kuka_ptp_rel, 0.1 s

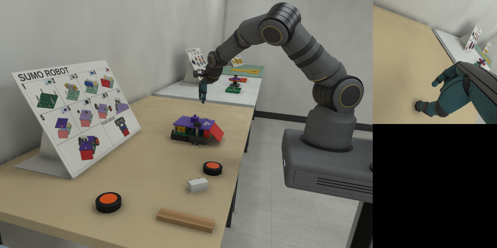R joints -27 45 -63 102 33 24 22, 514 -245 112, 7 -2 -100, 44 -90 5, 22, tips 12 15 104, 13 64 105, 5 37 63. Torso joints 498. Base. Camera 263 868 378, 26 -91 -32, -96 -29 5

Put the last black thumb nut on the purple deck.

PTP_REL {A1 3.10, A2 -0.12, A3 3.04, A4 0.05, A5 0.47, A6 -1.52, A7 -2.84}
GRIP(22.6)
